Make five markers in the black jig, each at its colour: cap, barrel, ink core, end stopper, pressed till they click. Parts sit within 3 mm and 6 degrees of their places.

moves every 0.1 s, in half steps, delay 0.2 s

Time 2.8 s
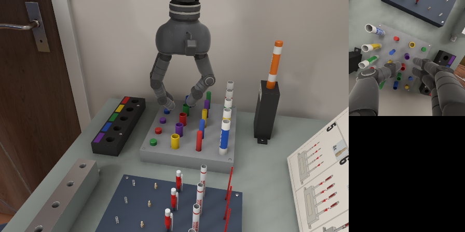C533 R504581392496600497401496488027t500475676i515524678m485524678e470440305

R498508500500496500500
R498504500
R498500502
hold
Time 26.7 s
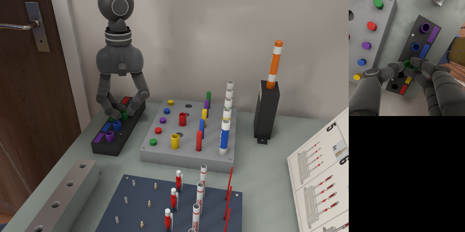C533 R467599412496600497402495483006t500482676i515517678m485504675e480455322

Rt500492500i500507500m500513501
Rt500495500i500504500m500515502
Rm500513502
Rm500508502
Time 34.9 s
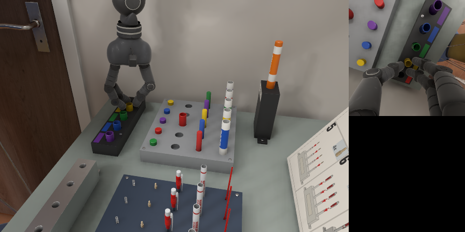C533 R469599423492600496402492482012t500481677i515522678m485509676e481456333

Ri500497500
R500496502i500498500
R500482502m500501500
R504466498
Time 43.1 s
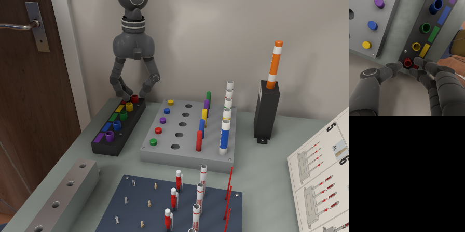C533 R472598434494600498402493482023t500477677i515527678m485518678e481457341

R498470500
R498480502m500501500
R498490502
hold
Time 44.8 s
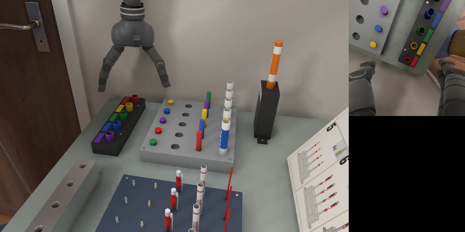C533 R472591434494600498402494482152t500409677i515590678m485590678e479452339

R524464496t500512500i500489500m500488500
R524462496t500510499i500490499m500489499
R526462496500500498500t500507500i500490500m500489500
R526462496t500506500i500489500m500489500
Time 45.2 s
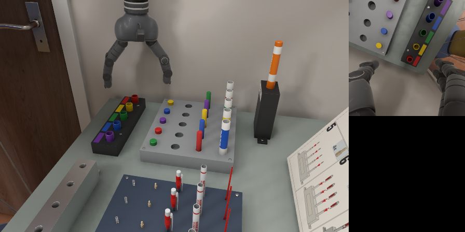C533 R475586433494600498402494482138t500419677i515579679m485579679e477449337

R526464496500500498500t500506500i500488500m500488500e488478492
R526464496500500498500t500507500i500489500m500489500
R528464494500500496500t500507500i500489500m500488500
R530466494t500508500i500488500m500488500
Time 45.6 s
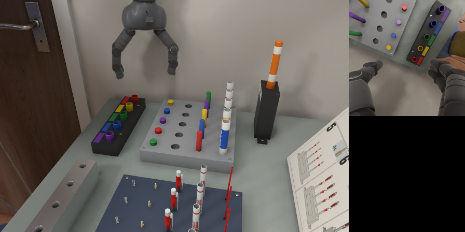C533 R481579432495600499402494482115t500428677i515566678m485565678e475445335

R532468494500502498500t500509500i500488500m500488500
R534472494500502498500t500509500i500488496m500488494
R536476494500500496500t500509500i500488490m500488488
R536478492t500509499i500487483m500487483
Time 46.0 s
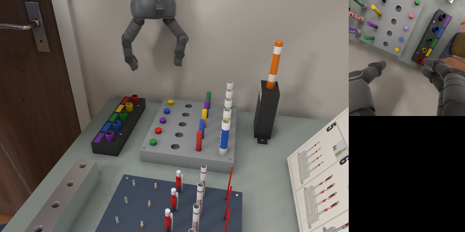C533 R488572431496600499402496483091t500437677i515552678m485551678e473441332

R538482492t500509499i500489486m500489488
R540486493500500498500t500512492i500490492m500490494e498496498
R542490493t500512488i500490498m500491499e498496498
R542490493500500496500t500512484i500495499m500494499
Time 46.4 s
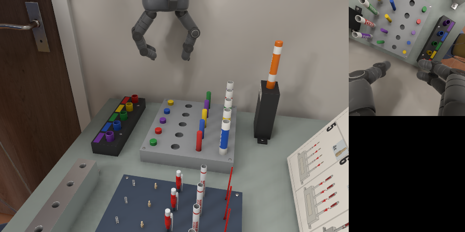C533 R496568429498600499402497483063t500449676i515534662m485533662e472439331

R540494493t500511489i500495500m500496500
R540496493t500509495
R542498493500500498500t500507499
R542498493t500505500m500499500
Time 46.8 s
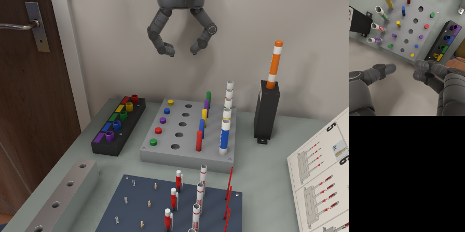C533 R505566427499600499402499483038t500465660i515526660m485525660e471439330

R542498493t500505500
R542498493t500504499i500499499m500498499
R542500493t500502500i500499500m500500499
R542502493m500501500e506510508
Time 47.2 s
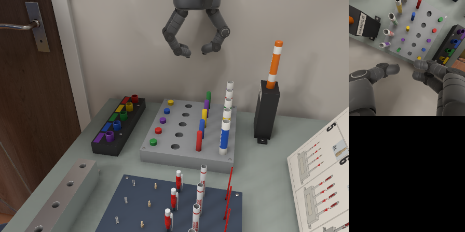C533 R515566425499600500402499483028t500473659i515524660m485524660e472440331

R542504493m500501500e506510510
R540506493e508514510
R538512492e510518508
R538516492e512522510
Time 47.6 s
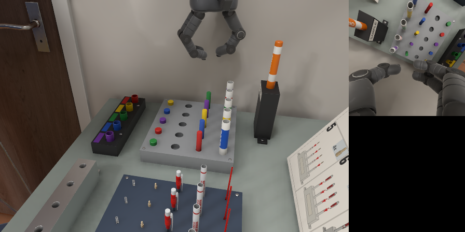C533 R524567423499600500402499483026t500475659i515523660m485524660e473442332

R534522494e514524510
R528530496e516528508
R518536498e518530508
R512538498e516530506
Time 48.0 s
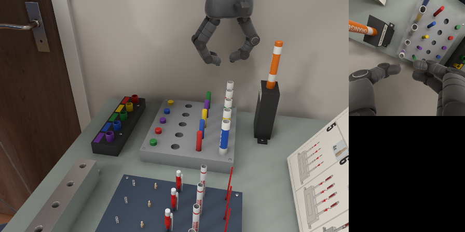C533 R533571421499600500402499483026t500475659i515523660m485524660e475445334

R506540500e516532504
R500544500e516534504
R498538502e514528504
R498532502e512524504
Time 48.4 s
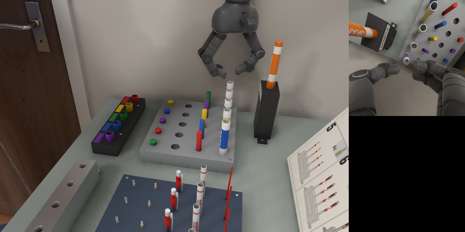C533 R536579421500600499402499483026t500475659i515523660m485524660e478450335

R498518502
hold
R498498502
hold
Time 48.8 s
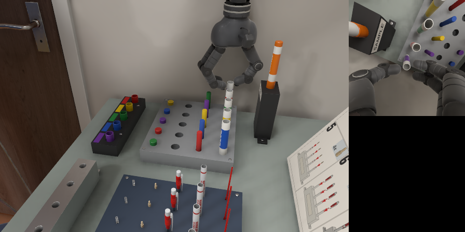C533 R536587421500600499402500483026t500475659i515523660m485524660e480454336

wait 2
Rt500505500i500495500m500495500
R498498500
Ri500495500
Rt500503500i500495500m500495500
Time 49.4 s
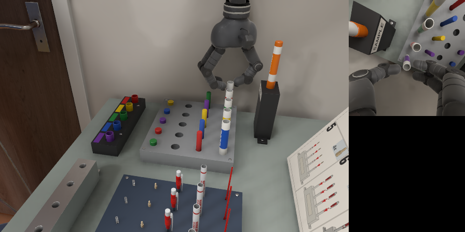C533 R536587421500600499402500483024t500476659i515522660m485523660e480455336

Rt500503500i500495500
Rt500503500i500495500m500495500
Rt500499500i500500499m500495501
Ri500501499m500495500
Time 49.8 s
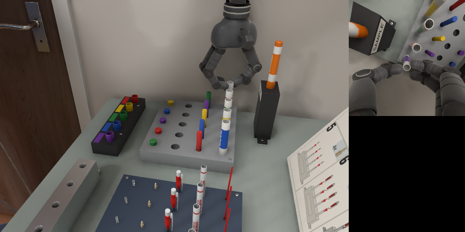C533 R536587421500600500402500483013t500481659i515516660m485517660e480455336

Rm500495500
Rm500495499
Rt500503499i500499500m500499500
Rt500506497i500496498m500498498
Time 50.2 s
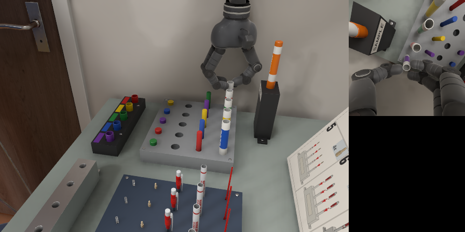C533 R536587421500600499402500483011t500480659i515516660m485511660e480455336

Rt500509495i500493497m500496497
Rt500508496i500493497m500495497
R496486502i500492497
R496468502t500507497i500491497
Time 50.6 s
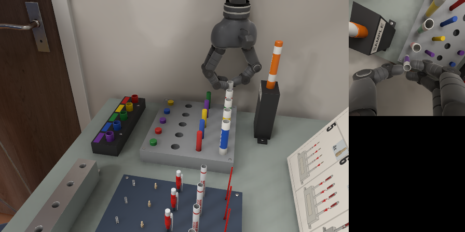C533 R536587421500600499402500483006t500483658i515516659m485508658e480455336

R498444502t500508497m500498500
R498426502i500490496
R494424500
R486438498t500508496i500488495m500498500
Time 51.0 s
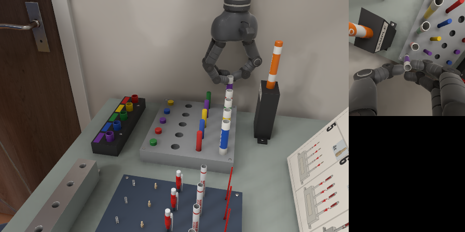C533 R536581421500600500402500483003t500484658i515516660m485504657e479451335

R472456492e484474484
R458466483e484474472
R438474475e485474456
R418478469e483476444
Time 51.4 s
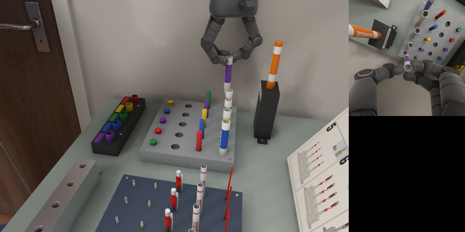C533 R533568420500600500402500483002t500485659i515516661m485502657e474444332

R404482465e483478436
R396486461e481480432
R393492459500500502500e481484432
R393496457e481488434
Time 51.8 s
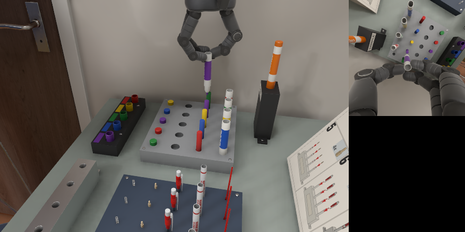C533 R518564413501600500402501483002t500485659i515516661m485501657e470437320

R393498459e481490438
R391500459e483492442
R391504459e483496446
R393506459e485498448
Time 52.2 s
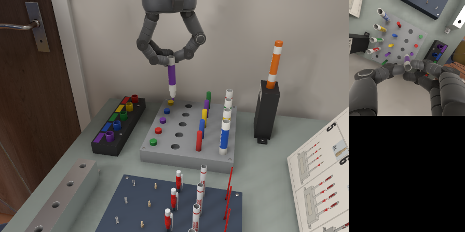C533 R496563404501600500402501483002t500485659i515516661m485501657e465433306

R399512461e489502456
R410516465e492504464
R428522473e498510474
R444528481e506514484
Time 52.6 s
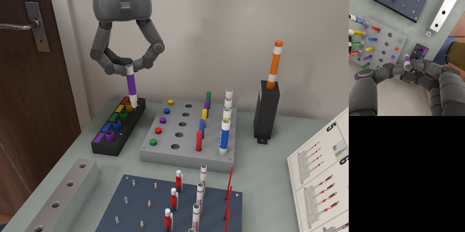C533 R474565395501600500402501483002t500485659i515516661m485501657e461432296

R464530490
R482532496
R494526500
R496514500i500487494
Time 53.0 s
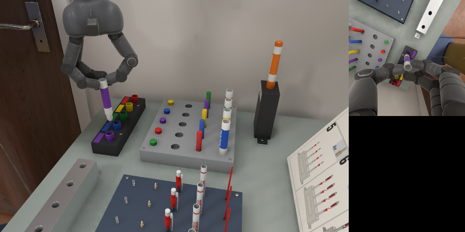C533 R462570390500600500402500483002t500485659i515516661m485501657e462433293

hold
hold
hold
hold
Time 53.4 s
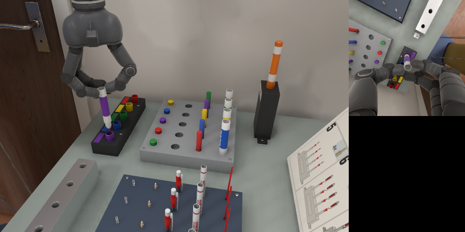C533 R461574389500600500401500483002t500485659i515516661m485501657e464436294

R500502502500500502500
R500506502500500504500
R500512502500500504500
R498516502
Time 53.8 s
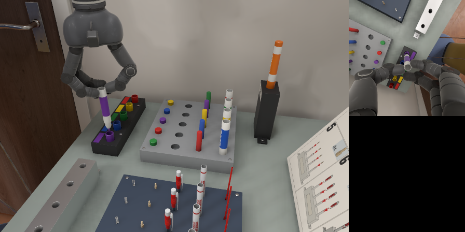C533 R461575389499600500402499483002t500485659i515516661m485501657e464436293

R498518502
R498518502
R498514502
R498512500
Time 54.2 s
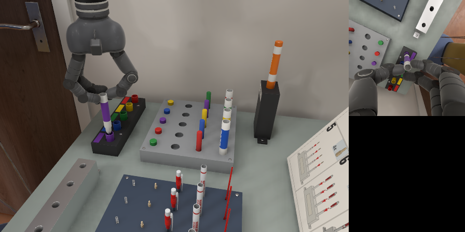C533 R462578389497600500402497483002t500485659i515516661m485501657e466439294

hold
hold
hold
hold
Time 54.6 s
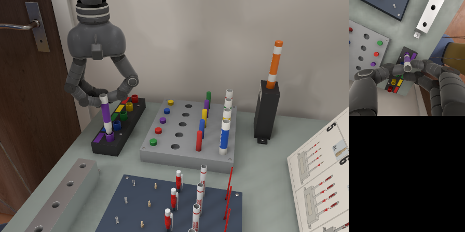C533 R462580389497600500402497483002t500485659i515516661m485501657e467441294

Rt500507497i500487493
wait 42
Ri500487492
hold
hold
Ri500486492
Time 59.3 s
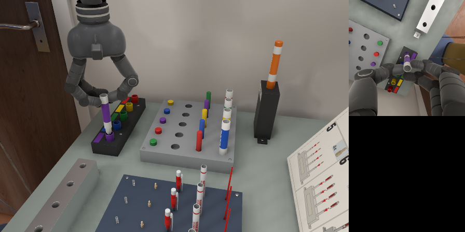C533 R462580389498600500402498483002t500484659i515516661m485501657e467441294

R498502502t500510495i500484491m500498499
R498504502
hold
Rm500499499
R498498502
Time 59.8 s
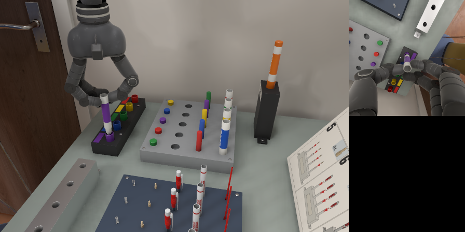C533 R462580389498600500402498483001t500485659i515516660m485500656e467441294

hold
R498500500
R498498498
R496498498
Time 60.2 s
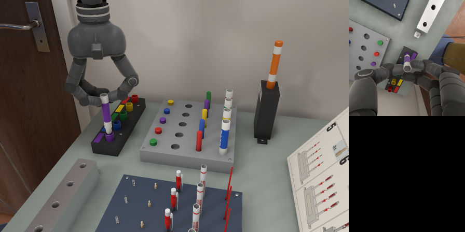C533 R462580390498600500402498483001t500485659i515516660m485500656e467441294

R496502500
R498504504
hold
R498502502
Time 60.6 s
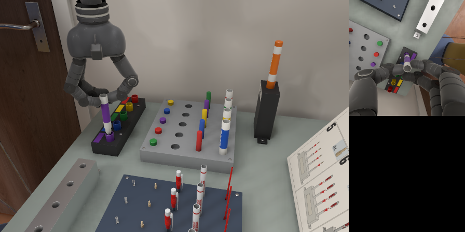C533 R462580389498600500402498483001t500485659i515516660m485500656e467441294

R496500500
R494498500
R496498502
R498498506
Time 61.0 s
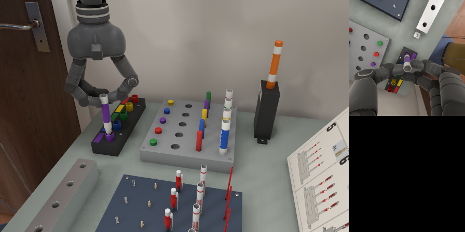C533 R462580389498600500402498483001t500485659i515516660m485500656e467441294

R498498506
hold
R498502502
hold
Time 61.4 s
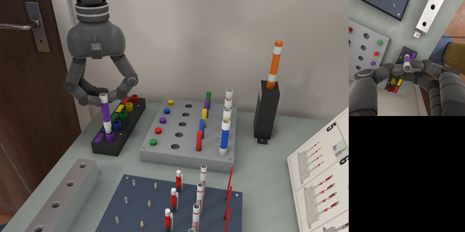C533 R461580390497600500402497483001t500485659i515516660m485500656e467441295

R498502502
R498502502
R500500502
R502498502
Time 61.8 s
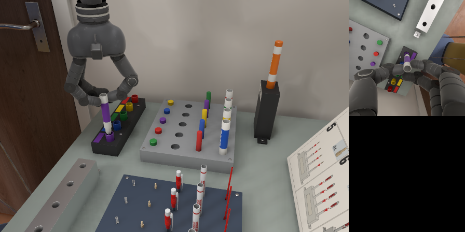C533 R461580390497600500402497483001t500485659i515516660m485500656e468441295

hold
hold
R500498502
R500498500
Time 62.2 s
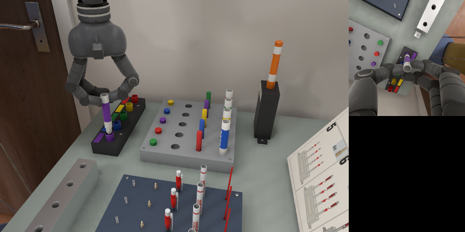C533 R462580390497600500402497483001t500485659i515516660m485500656e468441295

R498500500
R496502502
R498502502
R498502502
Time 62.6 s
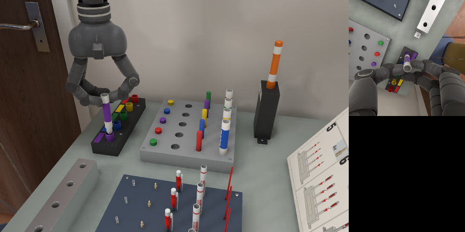C533 R462580389497600500402497483001t500485659i515516660m485500656e468441294

R498502502
hold
R498498500
R498498498
hold
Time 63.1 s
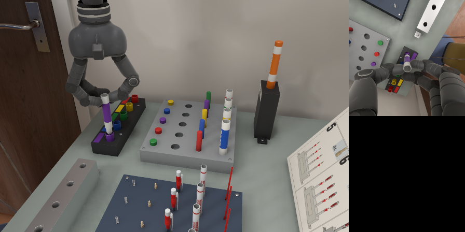C533 R462580390497600500402497483001t500485659i515516660m485500656e468441294

R498498498
R496498500
R496500502
R496502504
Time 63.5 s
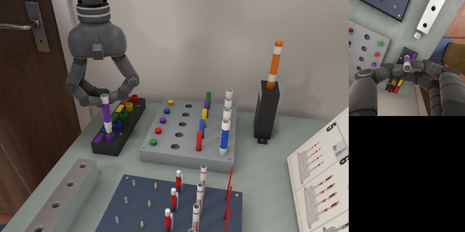C533 R462580389497600500402497483001t500485659i515516660m485500656e467441294

R498504504
R500502502
R498502500
R498500500
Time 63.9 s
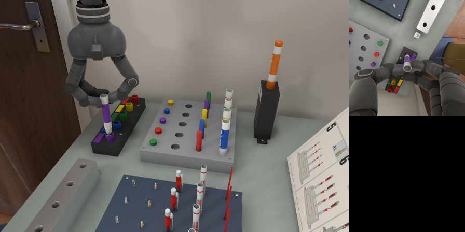C533 R462580389497600500402497483001t500485659i515516660m485500656e468442294

R496498500
R496498502
R496502504
hold
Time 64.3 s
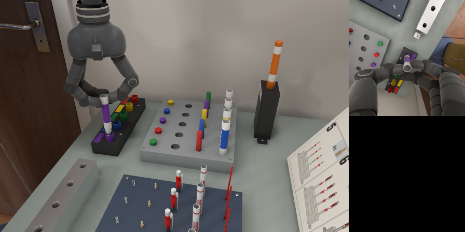C533 R462580389497600500402497483001t500485659i515516660m485500656e468442294

R498504502
hold
hold
R494500502
hold
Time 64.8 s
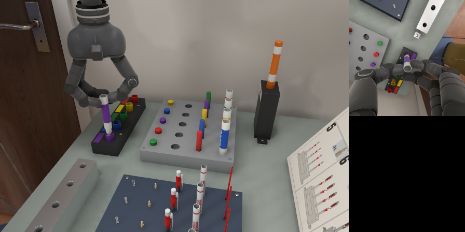C533 R462580389498600500402498483001t500485659i515516660m485500656e468442294

hold
R498502502
R498504502
hold
hold
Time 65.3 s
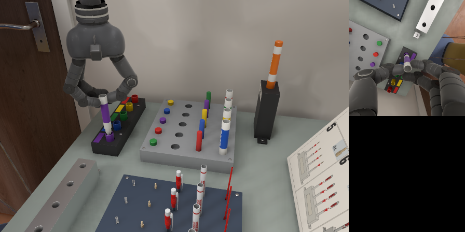C533 R461580389498600500402498483001t500485659i515516660m485500656e468442294

R496500504
hold
R496500502
R498502502
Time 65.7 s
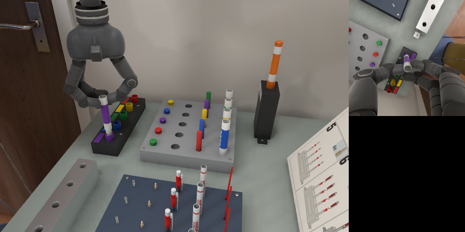C533 R461581389498600500402498483001t500485660i515516660m485500656e468442294

R498504502502500498500
R498504502
hold
R498502502
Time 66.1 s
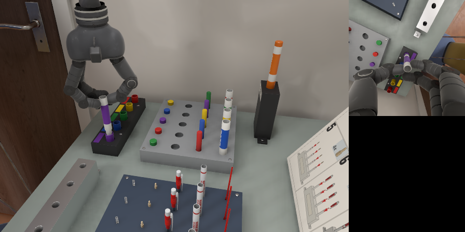C533 R461581389498600501402499483001t500485660i515516660m485500656e468442294

R498502502
R496504502
hold
R498504500
R498506500
